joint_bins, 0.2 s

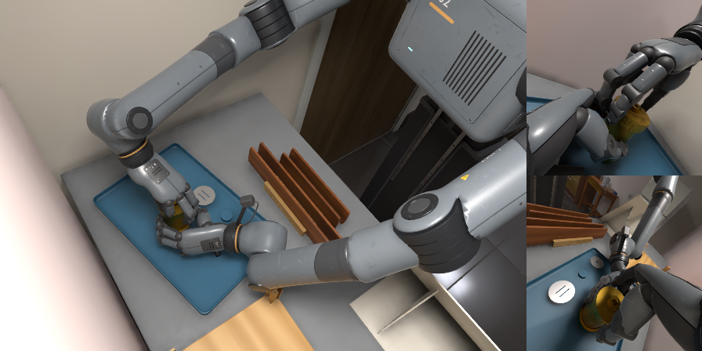R joints 56 22 -38 49 86 -90 -92, 618 -104 103, 1 -1 -100, -45 89 -1, 78, tips 16 -1 123, 28 94 125, 6 94 124, -13 40 66. L joints 67 18 -123 51 -64 -36 -109, 616 -102 50, 17 -91 -37, -98 -19 1, 48, tips 17 -14 124, 26 -78 124, 6 -79 125, -14 -43 57. Torso joints 746. Base. Camera 723 312 832, -35 -45 -82, -87 47 12

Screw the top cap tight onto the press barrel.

144 116 123 97 128 116 97 207 128 128 128 128 128 128 128 128 128 128 128 128 128 128 128 128 128 128 128 90 128 128 128 128 128 128 128 128 128 128 128 128 128 128 128 128
